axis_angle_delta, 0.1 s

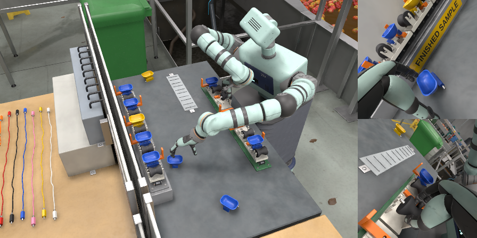R 359 -13 958, 0 0 -100, -30 -95 0, 20, tips 13 23 104, 17 55 105, 4 57 105. L 727 129 923, 0 0 -100, -82 58 0, 77, tips 12 6 105, 17 -84 105, 3 -84 105. Base. Camera 1245 803 1904, -43 -59 -68, -80 61 -2

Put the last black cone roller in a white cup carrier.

right position: -0.1 -0.1 -0.4; rotation: 0.71 -0.30 -0.64 0.4; gripper: 0.5; thumb: 0.2 2.0 -0.7; index: 0.0 -1.2 -0.4; middle: 0.0 -0.8 -0.3
left position: 0.0 0.0 0.0; rotation: 0.12 -0.99 -0.10 0.1; thumb: 0.0 0.0 0.0; index: 0.0 0.0 0.0; middle: 0.0 0.0 0.0
base: 0.0 0.0 0.0
